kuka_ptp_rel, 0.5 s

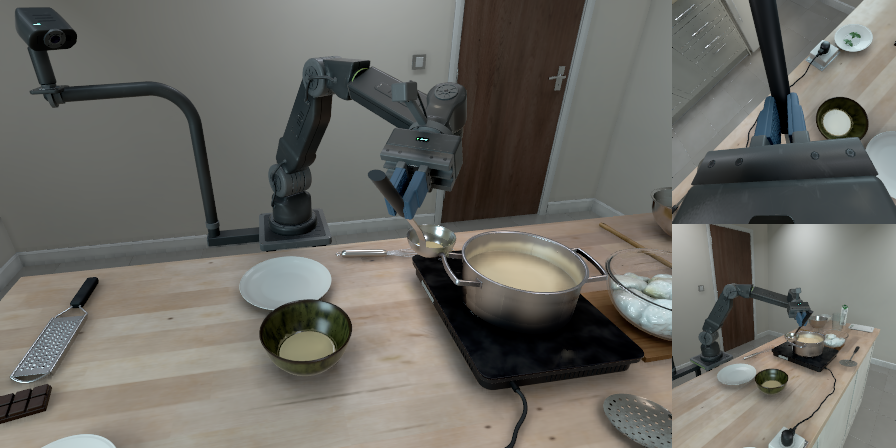R joints -28 27 77 -63 65 -88, 571 115 322, 66 -56 -50, -64 -76 1, 12. Camera 1042 -46 546, -88 14 -46, 17 99 -2

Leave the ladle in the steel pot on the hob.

PTP_REL {A1 -10.60, A2 10.97, A3 -17.58, A4 4.96, A5 12.16, A6 -0.86}
GRIP(0.3)
